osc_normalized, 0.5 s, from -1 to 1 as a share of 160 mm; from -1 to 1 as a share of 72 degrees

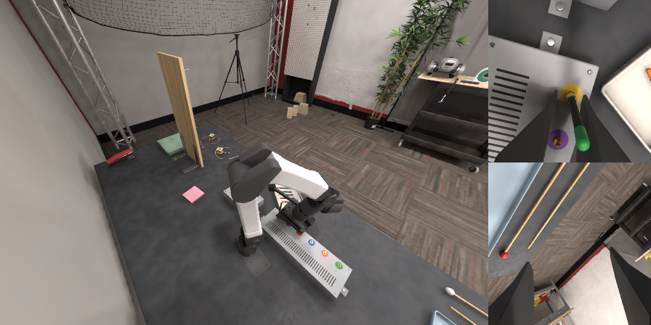R 363 -298 176, 74 4 -67, 37 81 46, 75. L 229 311 63, -7 31 -95, 98 21 -1, 24. Camera -112 70 656, 44 63 -64, 82 -57 0

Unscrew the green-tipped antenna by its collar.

[0.000, 0.000, 0.000, 0.000, 0.000, 0.000, -1.00, -0.010, 0.010, -0.011, -0.011, -0.004, -0.672, 0.36]
